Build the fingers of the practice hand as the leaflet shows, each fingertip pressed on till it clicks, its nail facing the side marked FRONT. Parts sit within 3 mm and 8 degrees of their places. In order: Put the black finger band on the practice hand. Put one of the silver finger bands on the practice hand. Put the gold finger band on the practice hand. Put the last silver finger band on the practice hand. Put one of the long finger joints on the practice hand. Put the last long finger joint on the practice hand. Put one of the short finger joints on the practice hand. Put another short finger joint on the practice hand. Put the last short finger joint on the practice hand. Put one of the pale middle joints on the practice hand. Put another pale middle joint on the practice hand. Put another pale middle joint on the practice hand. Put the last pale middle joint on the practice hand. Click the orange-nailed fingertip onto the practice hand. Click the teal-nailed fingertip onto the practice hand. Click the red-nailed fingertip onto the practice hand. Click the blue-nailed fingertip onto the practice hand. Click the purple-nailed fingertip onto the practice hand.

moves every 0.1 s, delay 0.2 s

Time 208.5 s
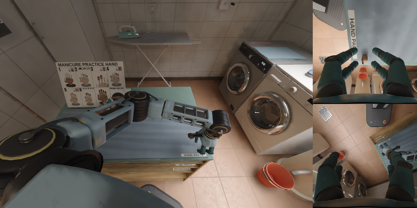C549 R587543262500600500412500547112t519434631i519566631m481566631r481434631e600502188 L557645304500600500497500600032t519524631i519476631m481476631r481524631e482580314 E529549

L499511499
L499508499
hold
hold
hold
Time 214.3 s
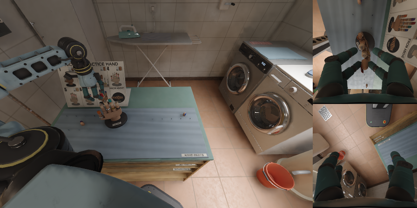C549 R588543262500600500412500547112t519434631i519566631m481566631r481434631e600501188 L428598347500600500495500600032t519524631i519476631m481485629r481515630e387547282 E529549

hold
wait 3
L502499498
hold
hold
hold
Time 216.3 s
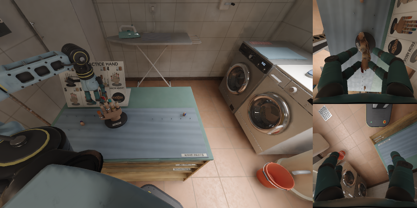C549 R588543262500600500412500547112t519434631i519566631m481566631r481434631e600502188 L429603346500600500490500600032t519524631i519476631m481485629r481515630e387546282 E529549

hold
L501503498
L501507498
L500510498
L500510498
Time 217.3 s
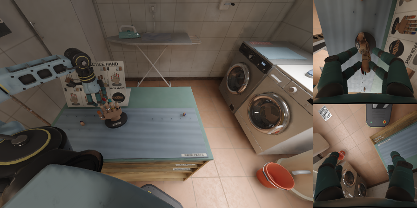C549 R588543262500600500412500547112t519434631i519566631m481566631r481434631e600502188 L429607346500600500490500599032t519524631i519476631m481487628r481515629e387546282 E529549

L500499499m500505498r500494498
L500496499m500499500r500499500
L500492499t500501500i500499500m500498500r500502500
L500486499r500501500
L501474498500501500500
L504465499500503501500
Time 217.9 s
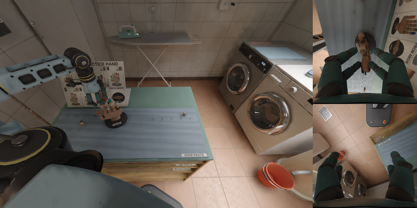C549 R588543262500600499412500547112t519434631i519566631m481566631r481434631e600501188 L429606346500600500490500600032t519525631i519476631m481484629r481517630e387546282 E529549

L513464501500507501500
L525471503500511502500t500499500m500495501r500505501
L543486506500518503500i500501500m500494502r500506501
L557500508500524504500m500493502
L568513510501531505500
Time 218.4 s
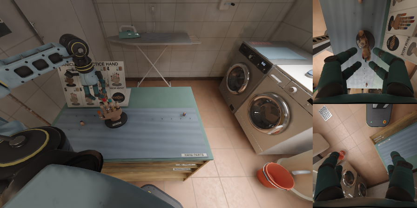C549 R588543262500600500412500547112t519434631i519566631m481566631r481434631e600501188 L434594347499600500499500600033t519525631i519475631m481483629r481519630e389547288 E529549

L573519510502536505500m500497501r500502501
L574523510502540505500e542516551
L572523509503542505500
L569523509504543505500m500499500
L567523508505543504500
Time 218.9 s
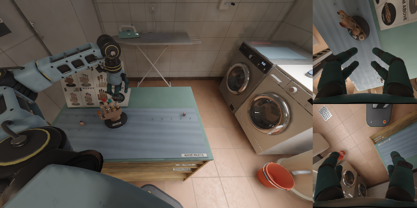C549 R588543262500600500412500547112t519434631i519566631m481566631r481434631e600501188 L461600352492600503544501590032t519524631i519476631m481477631r481524631e404554309 E529549

L566523507506543503500
L565523506506543503500
L565522506507543502500
L566522505507544501500
L567523505508544500500
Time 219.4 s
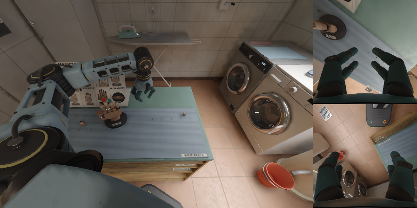C549 R587543262500600500412500547112t519434631i519566631m481566631r481434631e600501188 L488609356491599514587501549032t519524631i519476631m481476631r481524631e423560322 E529549

L567524504508544500500
L569525504508543499500
L571526504507542498500
L573527504507540497500
L572529503506537497500
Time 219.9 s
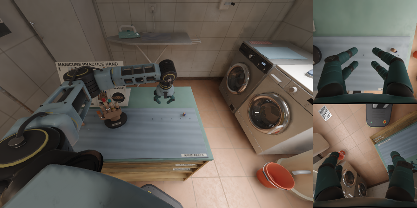C549 R587543262500600500412500547112t519434631i519566631m481566631r481434631e600502188 L516619359502597525599501490032t519524631i519476631m481476631r481524631e443564327 E529549

L566532503506532497500
L556534502505526497500
L538533502504518497500
L521528501503511497500
L508519501
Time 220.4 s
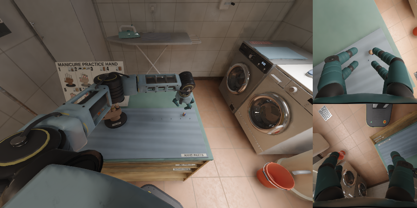C549 R587543262500600500412500547112t519434631i519566631m481566631r481434631e599502187 L543632361516595527584501446032t519524631i519476631m481476631r481524631e462570325 E529549

hold
hold
hold
L499500500500500500500
hold
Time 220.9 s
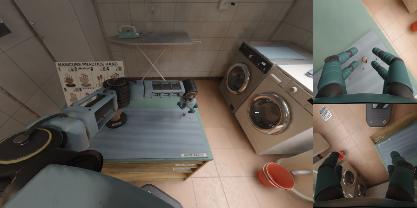C549 R587543262500600500412500547112t519434631i519566631m481566631r481434631e600502188 L547638362520594528581500441032t519524631i519476631m481476631r481524631e464572324 E529549

hold
hold
L498499499
L498500499
L498507499500502500500
L499515499500503500500
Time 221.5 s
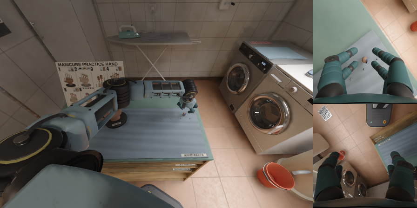C549 R587543262500600500412500547112t519434631i519566631m481566631r481434631e600502188 L547638362520594528581500441032t519524631i519476631m481476631r481524631e464572324 E529549

L499520499500504500500
L499522499
L498519500
L499515499500501499500
L499511499
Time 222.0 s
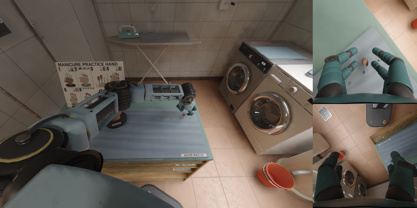C549 R587543262500600500412500547112t519434631i519566631m481566631r481434631e600502188 L547645362521594527578500438032t519524631i519476631m481476631r481524631e465575323 E529549

L499508499
hold
hold
hold
hold
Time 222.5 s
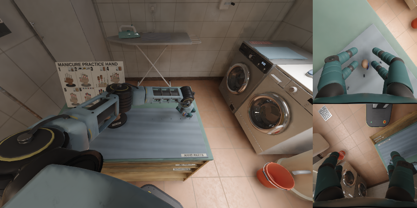C549 R587543262500600500412500547112t519434631i519566631m481566631r481434631e600502188 L547649361522594526578500437032t519524631i519476631m481476631r481524631e465577322 E529549

hold
hold
hold
L498500500
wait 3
Lm500507501r500492500
Lm500512497r500487496
Lm500512497r500487496
Lm500513496r500487496
Lm500512495r500488495
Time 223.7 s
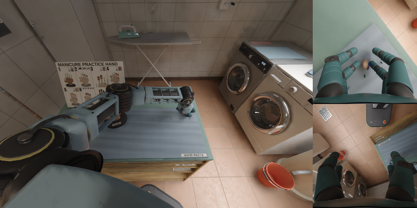C549 R587543262500600500412500547112t519434631i519566631m481566631r481434631e600502188 L547649362522594526578500437032t519524631i519476631m481484630r481515630e465577322 E529549

Lm500512495r500488495
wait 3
L499492499
L498484499
L491473499
L482465499500501500500
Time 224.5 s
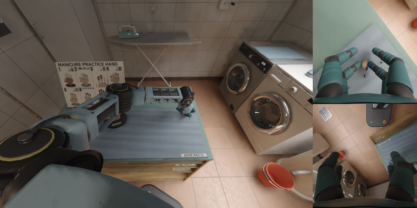C549 R587543262500600500412500547112t519434631i519566631m481566631r481434631e600502188 L547648362522594526578500437032t519524631i519476631m481485630r481514629e464576322 E529549

L465461497500503500500
L448461496500504500500
L434465496500505500500
L428468495499506501500
L425470495499507501500
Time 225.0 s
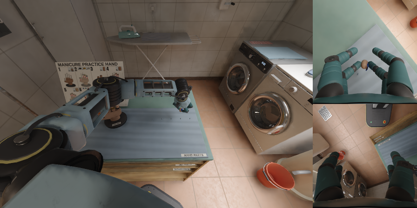C549 R587543262500600500412500547112t519434631i519566631m481566631r481434631e599502187 L535634361523594527576500435032t519524631i519476631m481485630r481514629e446569326 E529549

L425471494499508501500
L424471494499508501500
L425471494499508501500
L424472494499509501500
L425472494499509501500
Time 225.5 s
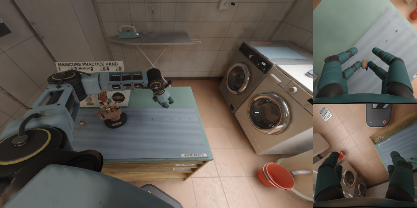C549 R587543262500600500412500547112t519434631i519566631m481566631r481434631e600502188 L505622359525594524569500428032t519524631i519476631m481485630r481514629e417561318 E529549

L424472494499508501500
L425471494499508501500
L425471494499507501500
L426472494499507501500
L431477494499505500500
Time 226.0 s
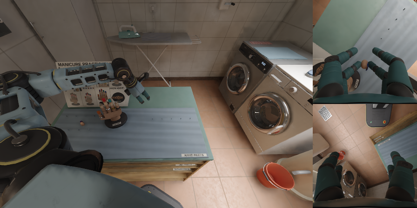C549 R588543262500600500412500547112t519434631i519566631m481566631r481434631e600502188 L475610356528594521560500420032t519524631i519476631m481485630r481514629e395552299 E529549

L438484495500504500500e479490458
L453495496
L469504497500502501500
L484507498
hold
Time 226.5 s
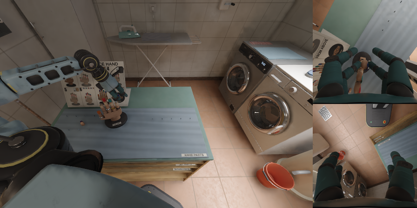C549 R588543262500600500412500547112t519434631i519566631m481566631r481434631e600502188 L451603355529594519555500416032t519524631i519476631m481485630r481514629e387548283 E529549

hold
hold
hold
hold
hold
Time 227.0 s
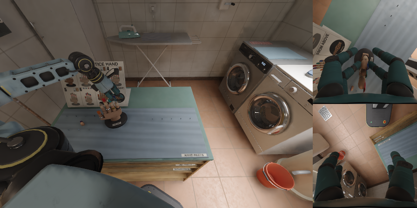C549 R588543262500600500412500547112t519434631i519566631m481566631r481434631e600502188 L448605354529594519554500416032t519524631i519476631m481485630r481514629e387548282 E529549

L500499499
hold
hold
L501499498
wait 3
L501501499501494498500
L501503498502488496500
L500505498502486496500
L499507498502488496500
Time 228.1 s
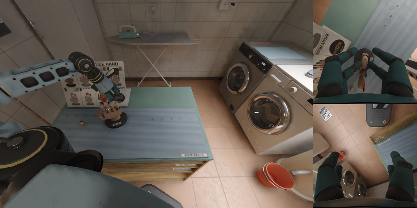C549 R588543262500600500412500547112t519434631i519566631m481566631r481434631e600502188 L448605354529594520557500418032t519524631i519476631m481485630r481514629e386548281 E529549

L499508498
L499508499
L500505499
hold
hold
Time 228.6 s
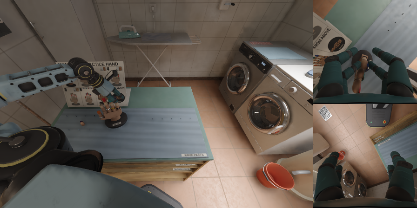C549 R588543262500600500412500547112t519434631i519566631m481566631r481434631e600501188 L448608354530592526567499426032t519524631i519476631m481485629r481514629e386547280 E529549

hold
hold
L501500498
L501501498
L501503498
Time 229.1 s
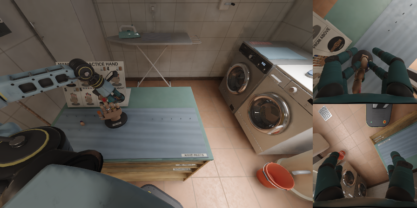C549 R588543262500600500412500547112t519434631i519566631m481566631r481434631e600502188 L448609354530592526567499426032t519524631i519476631m481484629r481514629e386547279 E529549

L501506498
L501509498
L501510498
L501508498
hold
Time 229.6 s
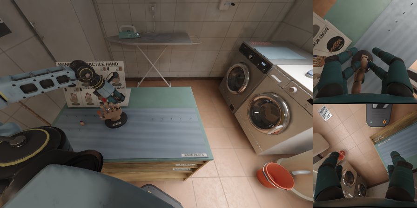C549 R588543262500600500412500547112t519434631i519566631m481566631r481434631e600502188 L448611354529592526567500425032t519524631i519476631m481484629r481513628e386547280 E529549

hold
hold
hold
L501499499m500509497r500493497
L500496499m500503499r500498499
L500491499t500501500i500499500m500499500r500501500
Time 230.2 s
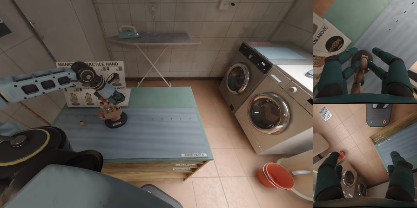C549 R588543262500600500412500547112t519434631i519566631m481566631r481434631e600502188 L448612354529592526567500425032t519524631i519476631m481484629r481512628e386547280 E529549

L500485499m500499500r500502500
L500472498
L499462498
L496456497r500499500
L488456496t500499500m500497501r500505501e497501490
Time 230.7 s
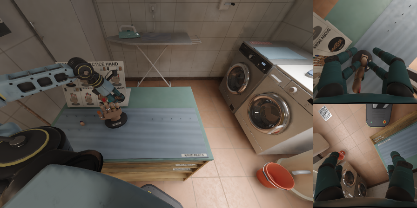C549 R588543262500600500412500547112t519434631i519566631m481566631r481434631e600501188 L448604354530592526567499426033t519525631i519475631m481482629r481515629e386546279 E529549

L471465493m500495501r500507502e495502480
L453477490r500508502
L438497486i500501500m500496501
L430514484
L431530485r500502501
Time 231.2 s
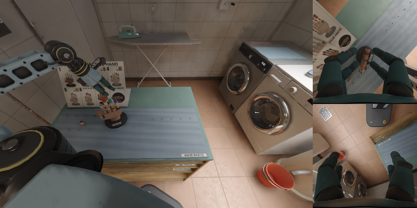C549 R588543262500600500412500547112t519434631i519566631m481566631r481434631e600502188 L435592351530592526567499426032t519524631i519475631m481478630r481522630e384547269 E529549

L434542486
L439551487499500502500e500504479
L443557487497500504500e500505490
L448561488492502512500e500502510
L452563490486505519500e501497529
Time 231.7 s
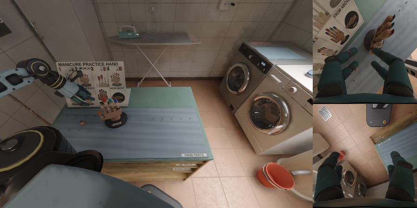C549 R588543262500600500412500547112t519434631i519566631m481566631r481434631e600501188 L409608346530592525566499425032t519524631i519476631m481476631r481524631e383546257 E529549

L460562492483507523500e502498540
L468559494483507523500
L479548496487505518500
L489537497492503513500
L496522497
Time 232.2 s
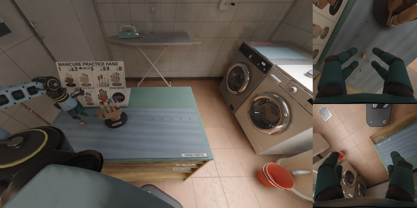C549 R588543262500600500412500547112t519434631i519566631m481566631r481434631e600501188 L392634342506600503561499420032t519524631i519476631m481476631r481524631e384547270 E529549

hold
hold
hold
hold
hold
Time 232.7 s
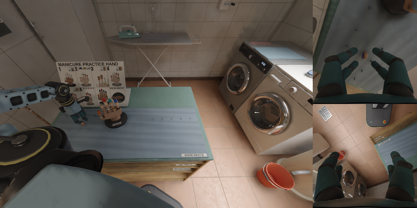C549 R588543262500600500412500547112t519434631i519566631m481566631r481434631e600502188 L391639342500600500560500420032t519524631i519476631m481476631r481524631e385547275 E529549

hold
L500507499
L500514499
L500521499
L501522499
L501519499
L501515499
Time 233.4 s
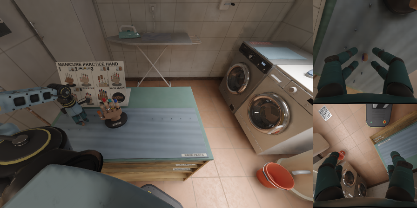C549 R588543262500600500412500547112t519434631i519566631m481566631r481434631e600502188 L391644342500600500560500420032t519524631i519476631m481476631r481524631e385549278 E529549

L500511499
L500507499
L500504498
hold
hold
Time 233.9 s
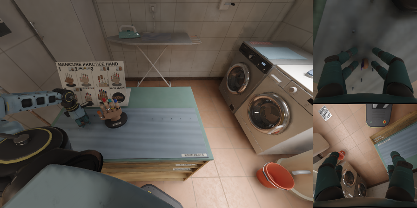C549 R588543262500600500412500547112t519434631i519566631m481566631r481434631e600501188 L391650342500600500560500420032t519524631i519476631m481476631r481524631e386549280 E529549

hold
Lm500508500r500492500
Lm500512497r500487497
Lm500512497r500487496
Lm500512496r500487496
Lm500512495r500488495
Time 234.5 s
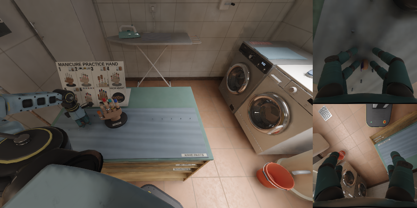C549 R588543262500600500412500547112t519434631i519566631m481566631r481434631e600501188 L391650342500600500560500420032t519524631i519476631m481484630r481516630e386549280 E529549

Lr500488495
Lm500512495r500488495
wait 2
L500492499
L501484499500499500500
L502474501500491500500
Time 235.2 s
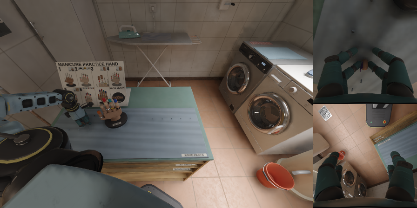C549 R588543262500600500412500547112t519434631i519566631m481566631r481434631e600501188 L391650342500600500560500420032t519524631i519476631m481485630r481514630e386549280 E529549

L504468502500481500500e496498486
L508466504500470499500
L511467505500462499500
L512470505500457500500
L512473504500455500500
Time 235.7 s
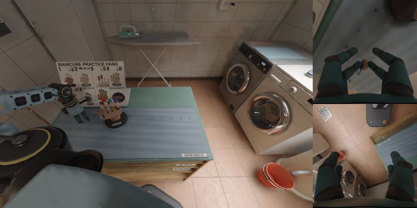C549 R588543262500600500412500547112t519434631i519566631m481566631r481434631e600501188 L392640343500600500576500435032t519524631i519476631m481485630r481514630e385548275 E529549

L511476503500455500500
L511478503500455500500
L511479502500455500500e500499499
L510480501500455500500e499502497
L510481500500455499500
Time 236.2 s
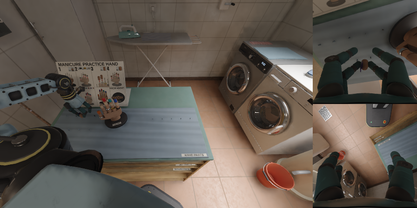C549 R588543262500600500412500547112t519434631i519566631m481566631r481434631e600502188 L397629345500600500600500492032t519524631i519476631m481485630r481514630e385546274 E529549

L510481499500455499500
L510482498500454500500
L511482497500454500500
L511482496499454500500
L512482495500455499500
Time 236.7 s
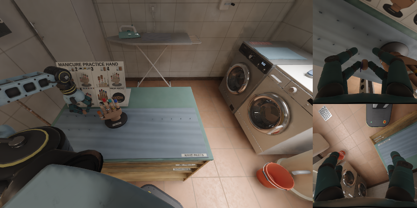C549 R588543262500600500412500547112t519434631i519566631m481566631r481434631e600502188 L401622345500600501584500554032t519524631i519476631m481485630r481514630e384546273 E529549

L513481495500455499500e499502496
L514481494500455500500
L515481494499455500500
L516481494499455500500
L518480494500455499500
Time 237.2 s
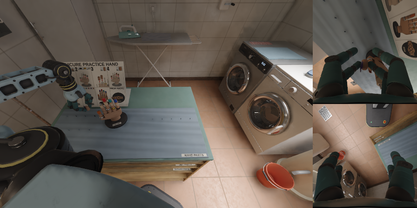C549 R588544262500600500412500547112t519434631i519566631m481566631r481434631e600502188 L406615344500600501535500594032t519524631i519476631m481485630r481514630e384546271 E529549

L519479494500455499500
L522478494500455500500
L524478495499455500500e501501506
L527479496499459500500e502503510
L528481497500464499500e502503510
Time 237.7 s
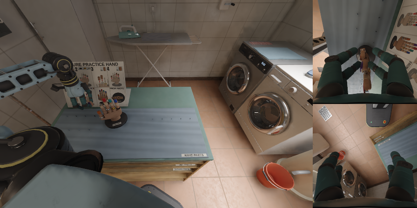C549 R588544262500600500412500547112t519434631i519566631m481566631r481434631e600502188 L414606342500600500472500596031t519524631i519476631m481485630r481514630e384545272 E529549

L524489498500472499500e502502510
L518497498500480499500e502503509
L510502498500488500500
hold
L502501499500498500500
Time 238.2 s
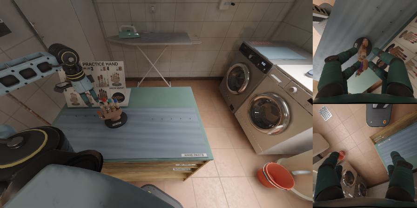C549 R588543262500600500412500547112t519434631i519566631m481566631r481434631e600501188 L423601342500600500434500575031t519524631i519476631m481485630r481514630e385546275 E529549

hold
hold
L500499498
hold
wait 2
L500502499499501499500
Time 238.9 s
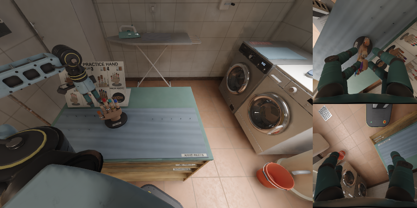C549 R588543262500600500412500547112t519434631i519566631m481566631r481434631e600502188 L424602341500600500432500573031t519524631i519476631m481485630r481514630e385546276 E529549

L499505499498502498500
L499507499498503497500
L499508499498503497500
L499508499498502497500
L499508499
L500508499
